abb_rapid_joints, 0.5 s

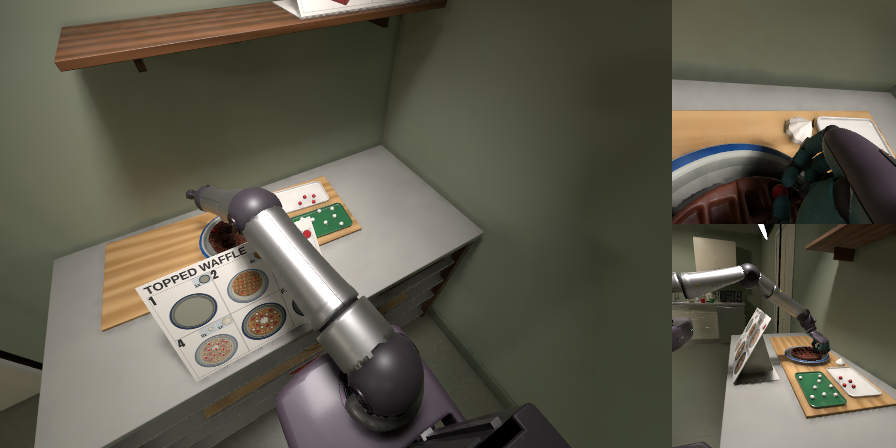R joints -13 77 4 43 -48 51 89, 776 86 40, 0 0 -100, 67 -74 0, 3, tips 18 33 106, 18 58 108, 7 44 68, -10 41 60, -21 40 55. Torso joints 746. Base. Camera 11 117 808, 56 -32 -76, -49 -87 0
MoveAbsJ [-12.8,76.8,3.7,42.8,-47.9,50.9,89.1], vmax, fine, tool0;
g_MoveTo 2.7;
Set_thumb [17.7,33.3,106.1];
Set_index [18.2,58.3,108.1];
Set_middle [6.5,43.9,67.9];
Set_ring [-10.2,41.1,59.8];
Set_little [-21.3,40.3,54.5];
Set_torso [746.3];
Set_base [0.0,0.0,0.0];

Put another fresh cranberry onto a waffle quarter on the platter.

MoveAbsJ [-12.8,76.8,3.7,42.9,-47.9,50.9,89.1], vmax, fine, tool0;
g_MoveTo 6.7;
Set_thumb [17.8,29.3,106.8];
Set_index [18.2,61.7,108.0];
Set_middle [6.5,44.0,68.1];
Set_ring [-10.5,41.4,59.5];
Set_little [-20.3,40.2,55.3];
Set_base [0.0,0.2,0.0];
